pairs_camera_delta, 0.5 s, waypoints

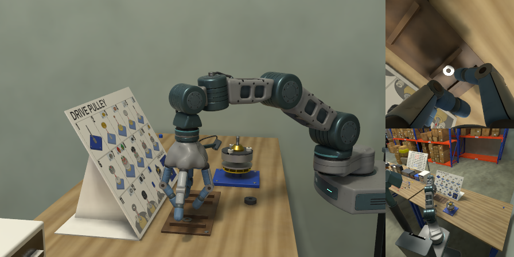R -16 184 1141, -1 98 21, -14 20 -97, 69, tips 0 29 121, 24 0 158, 0 116 144, -24 0 157. Base. Camera 473, 1 -98 -21

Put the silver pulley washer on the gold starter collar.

position x=+0 y=+25 z=+10 grip=-1 thumb thumb_x=+0 thumb_y=+0 thumb_z=+0 index index_x=+0 index_y=+0 index_z=+0 middle middle_x=+0 middle_y=-1 middle_z=+0 ring ring_x=+0 ring_y=+0 ring_z=+0 | base forward=+0 left=+0 turn_left=+0.0
